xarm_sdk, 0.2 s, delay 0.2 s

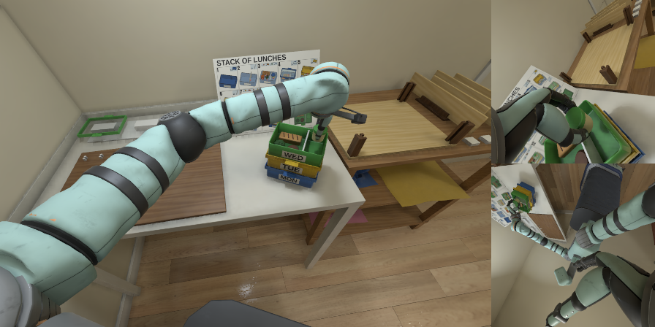R 139 -453 630, 38 83 41, -28 53 -80, 81, tips 13 -10 103, 18 89 104, 3 90 105. L 616 -44 197, 0 0 -100, -100 10 0, 29, tips 13 -19 104, 20 -60 105, 5 -60 105. Base. Head 16 42. Camera 136 20 570, 63 21 -75, 28 -96 -4
right.set_servo_cartesian([139.0, -453.2, 629.6, -62.7, 25.6, -11.9])
right.set_gripper_position(850)
right.move_thumb(12.6, -10.4, 103.3)
right.move_index(17.8, 89.0, 104.3)
right.move_middle(3.4, 89.6, 105.3)
left.set_servo_cartesian([616.3, -43.9, 196.8, -179.9, -0.2, -95.7])
left.set_gripper_position(303)
left.move_thumb(13.0, -18.6, 104.0)
left.move_index(20.0, -60.2, 105.3)
left.move_middle(5.3, -59.7, 104.7)
base.move(0.0, 0.0, 0.0)
head.move(16.1, 41.7)

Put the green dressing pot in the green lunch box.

right.set_servo_cartesian([139.1, -453.1, 629.6, -62.7, 25.6, -11.9])
left.set_servo_cartesian([615.9, -43.3, 160.9, -179.9, -0.2, -95.7])
left.set_gripper_position(151)
left.move_thumb(13.7, -29.3, 101.7)
left.move_index(19.1, -53.9, 104.2)
left.move_middle(5.2, -54.6, 103.2)
base.move(-0.1, -0.2, 0.0)
